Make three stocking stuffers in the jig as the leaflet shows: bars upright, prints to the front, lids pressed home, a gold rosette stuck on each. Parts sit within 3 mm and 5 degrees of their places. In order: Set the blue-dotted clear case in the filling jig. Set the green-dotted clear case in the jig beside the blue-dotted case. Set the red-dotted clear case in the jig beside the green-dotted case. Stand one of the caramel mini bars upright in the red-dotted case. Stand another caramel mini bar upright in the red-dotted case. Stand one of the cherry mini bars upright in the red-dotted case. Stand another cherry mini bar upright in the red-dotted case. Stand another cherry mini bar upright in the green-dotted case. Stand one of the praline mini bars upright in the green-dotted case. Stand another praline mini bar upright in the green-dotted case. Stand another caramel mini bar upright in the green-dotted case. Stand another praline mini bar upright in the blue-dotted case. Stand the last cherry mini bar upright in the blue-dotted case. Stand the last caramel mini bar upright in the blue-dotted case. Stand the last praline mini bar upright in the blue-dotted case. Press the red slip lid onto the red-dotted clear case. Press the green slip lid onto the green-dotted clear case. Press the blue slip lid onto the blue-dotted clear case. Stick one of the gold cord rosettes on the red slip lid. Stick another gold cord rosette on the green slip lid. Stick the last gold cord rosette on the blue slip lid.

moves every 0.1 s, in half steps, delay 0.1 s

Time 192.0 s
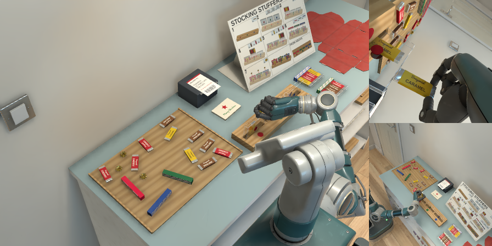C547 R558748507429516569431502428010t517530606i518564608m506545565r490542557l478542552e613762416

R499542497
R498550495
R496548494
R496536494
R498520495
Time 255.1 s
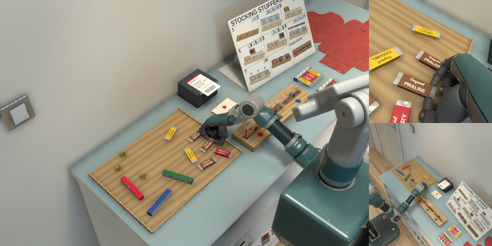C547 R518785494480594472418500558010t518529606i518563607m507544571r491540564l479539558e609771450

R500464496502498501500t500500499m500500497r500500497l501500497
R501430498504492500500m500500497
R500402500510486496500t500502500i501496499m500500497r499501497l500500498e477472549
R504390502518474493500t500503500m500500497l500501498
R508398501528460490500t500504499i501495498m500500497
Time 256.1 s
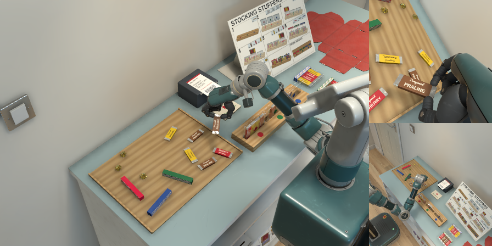C547 R523756498496600504400495507010t518529606i518564608m507545564r490542557l479541552e608757469

R545480513548444510500t500504498i501494497r500501499e563488501
R556478517548446514500i501493497l500501499e576492489
R565478521549448519500t500505497e588494477
R578478527550452521500t500504498m500500499e594496464
R589480531548456525500i501494497e590506447
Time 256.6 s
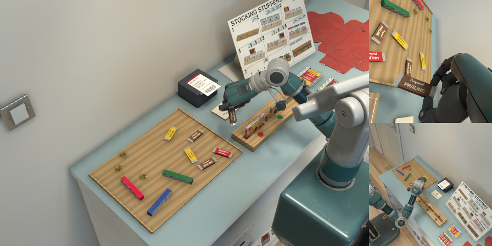C547 R535750504474588539409492459010t518530606i518564608m507545563r490543556l478542551e625754469

R597482537547462527500i501493497e578516433
R606482541548470531500t500505498i501492497e561526424
R608486542545478532500t500506497i502491496e540534421
R606492541541484531500e519536430
R587502535535488526500
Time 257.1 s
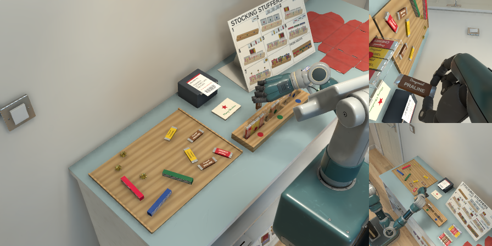C547 R560744515442557558426493433010t518530606i518563608m507545563r490543556l478542551e643759452

R560516523526492520500
R532518512518496514500
R512512503
Rt500503498i501494497
Rt500501499i500496498
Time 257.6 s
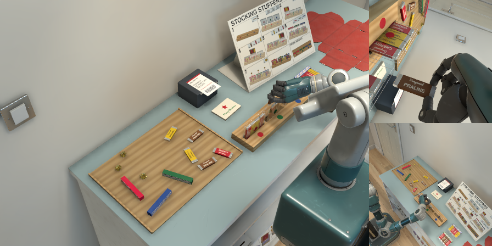C547 R571746520432538563431496428009t518530606i518563608m507545563r490543556l478542551e642765442

Rm500500501l500499501
R499500497m500500502r500500501
R499506497495500496500l501499501
R496512498490500493500
R496516498
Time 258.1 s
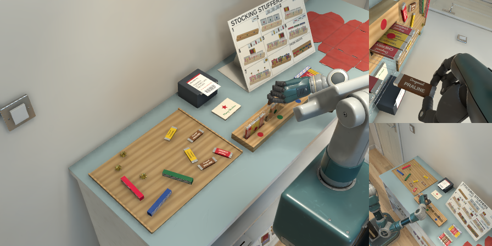C547 R571747520433540562430495428010t518529606i518563608m507545564r490542557l478541552e643764443

R495514496
R495510491
R494508489
R497514492
R498524495
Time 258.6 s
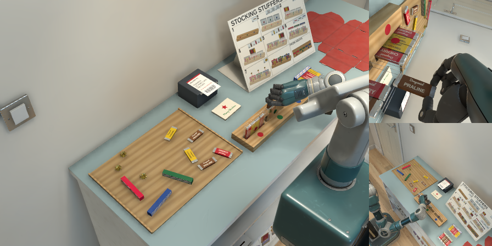C547 R570750519434543561430494429010t518529606i518563608m507545564r490543557l479541552e643765442

R499540497501500498500
R499552497503500497500
R499550497503500497500
R500536496503500497500
R500518496
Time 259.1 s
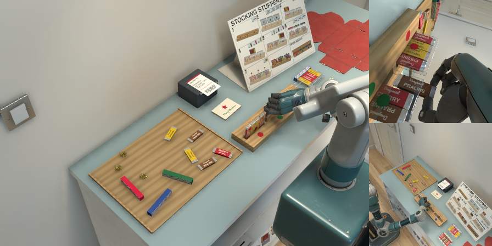C547 R570761519434543562430497428010t518529606i518563608m507545564r490543557l479541552e641767438

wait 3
Ri501498499
Rt499500500i500499500
Rt500499500i500501500
Rt500498500i499502500
Rt500497500i500502499
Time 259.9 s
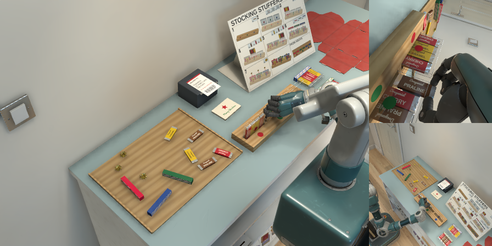C547 R570763519435543562430497428011t518529607i518564608m507545564r490543557l479541552e641768437

Rt500497500i500503500
Rt500497500i500504500m500499502r500499502l500499501
Rm500499505r500498505l500499504
Rt499499500m500500506r500499504l500499503
Rt499500500m500500506r500500504
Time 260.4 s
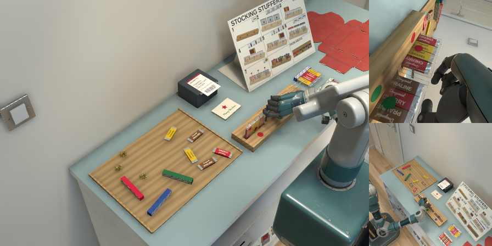C547 R570763518435543562430497428017t518525606i517569608m507544567r490541559l479540554e641768437

R499488497499500497500m500500505r500500503l500500502
R497470497497500497500
R481456490491502490500r500500502
R454456480480506481500r500500502l500500502
R425468468469510471500
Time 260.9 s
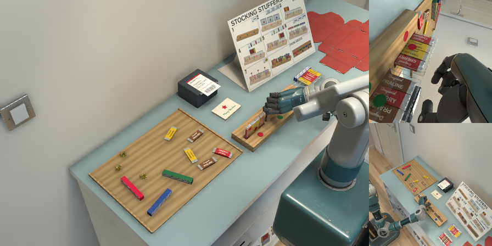C547 R569758518436547561430498429017t517524606i517570608m507544574r490541564l478540557e643766440

R406486460462512466500r500499501
R397502456461512464500l501500501
R395510455458512465500l501499501e445466588
R398512454458512467500e419474583
R398514454456512466500e400480572
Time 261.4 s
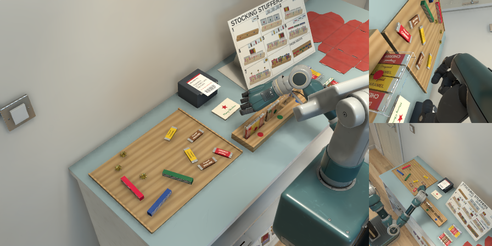C547 R547757509460579546423498436017t517524606i517570608m507544574r490540566l479539559e638756460

R398514454456512466500e385484562
R398514454455512468500e374490546
R396516453454510470500
R396516453453510471500
R396518453453512471500
